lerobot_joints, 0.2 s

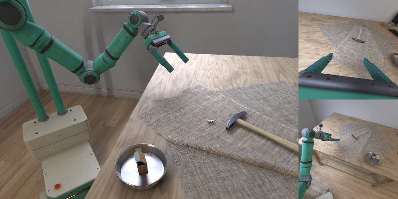R joints -104 33 35 113 -51 -90 -166, 383 579 136, 74 29 -61, 42 -90 8, 128. Camera 1071 68 519, -74 38 -55, 49 87 -6
{"j1.pos": -103.7, "j2.pos": 33.0, "j3.pos": 35.2, "j4.pos": 113.0, "j5.pos": -51.4, "j6.pos": -89.5, "j7.pos": -165.6, "grip.pos": 100}

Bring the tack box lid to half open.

{"j1.pos": -103.8, "j2.pos": 33.7, "j3.pos": 35.1, "j4.pos": 113.2, "j5.pos": -51.8, "j6.pos": -90.2, "j7.pos": -165.3, "grip.pos": 100}
